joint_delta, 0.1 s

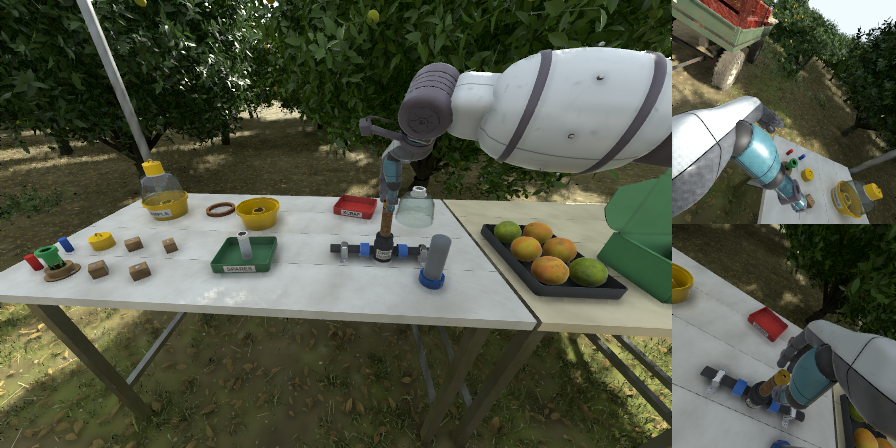R joints 145 46 -95 108 70 -80 71, 798 -151 180, 0 1 -100, 99 -11 0, 33, tips 22 31 153, 33 85 155, 9 85 154. L joints 14 74 56 140 38 -106 141, 551 590 296, 88 11 -46, 20 -97 14, 119, tips 21 14 152, 30 -130 154, 6 -130 154. Torso joints 268. Base. Head -1 30. Camera 272 -3 421, 86 -2 -51, -3 -100 0

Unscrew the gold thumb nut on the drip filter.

R516431478471490333765501t500500500i500500500m500500500 L501501500499501500500500 B500500500 E501500
